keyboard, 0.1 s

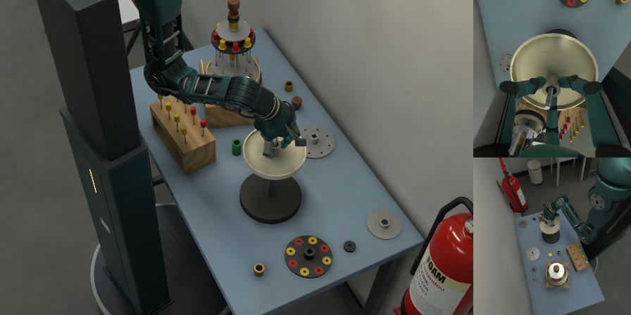R 108 1269 1036, 5 99 12, -99 7 -15, 23, tips 0 -21 152, 17 10 152, -16 9 152. Base. Camera 1503, 1 79 62, 100 -1 0

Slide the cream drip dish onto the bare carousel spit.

> f3 s1 i4 l1 x15
